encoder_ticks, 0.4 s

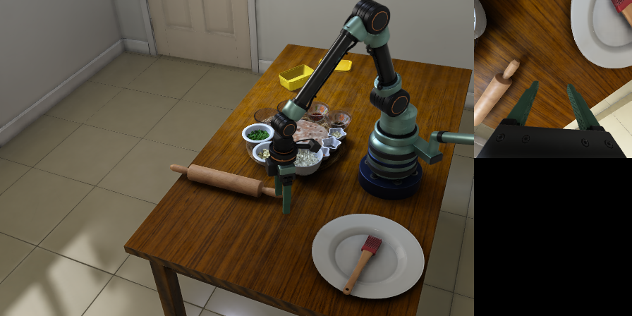R joints -2 15 121 42 16, 364 14 106, 4 0 -100, 23 97 1, 59. Camera 820 843 1017, -30 -72 -63, -90 43 -8
2024,2214,3427,2526,2226,59

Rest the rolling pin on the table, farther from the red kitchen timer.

2171,2298,3328,2549,2260,67
